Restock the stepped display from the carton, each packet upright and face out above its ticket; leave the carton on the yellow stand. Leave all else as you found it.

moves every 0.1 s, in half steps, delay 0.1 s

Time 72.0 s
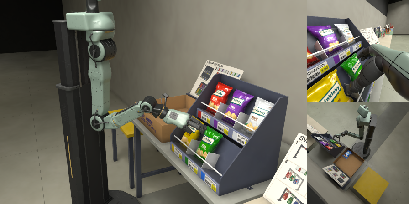C519 R549649579561572532565477427110t520492649i531620650m509621650r487549580e424656616

R476470572465442493500
R475472576465440491500
R474476578466440489500
R472480579467440485500
R470486579467442483500
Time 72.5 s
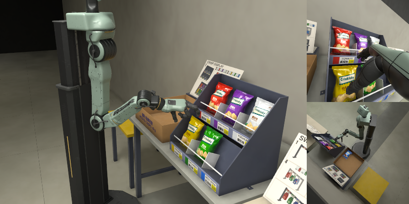C519 R542641600548581534588455483110t520492649i531620650m509621650r487549580e424656616

R467490580467442483500
R467496582468442481500
R467502582468442481500
R466510584468442481500
R466516584468442480500
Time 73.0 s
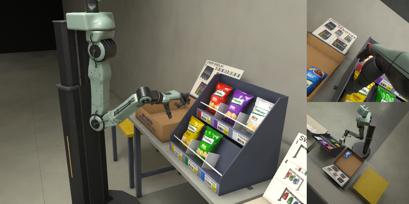C519 R532640622544584531571446545110t520492649i531620650m509621650r487549580e424656616

R466526584468442480500
R467534582469442482500
R469542581469440484500
R472550578467440483500
R474562570469440484500
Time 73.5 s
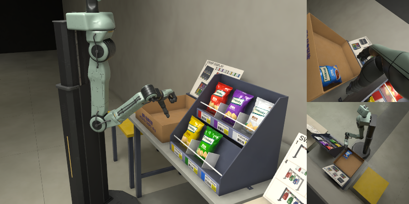C519 R523647644544585528525459588110t520492649i531620650m509621650r487549580e424657613

R479572561469442484500
R488580547470448486500
R494584532471454491500
R500570516479466495500
R505548505486480497500
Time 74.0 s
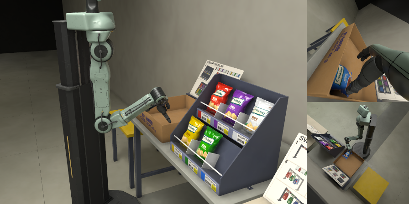C519 R518667659543587524472488595110t520492649i531620650m509621650r487549580e430657611

R502526499492492498500
R500508498
hold
hold
R506518501498496500500
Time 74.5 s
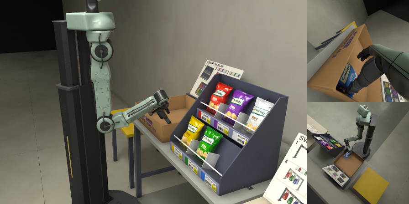C519 R519674659543588522464495593110t520492649i531620650m509621650r487549580e431657611

R510538502494494499500
R512550503492494498500
R511556505494494499500
R511552505
R509544504
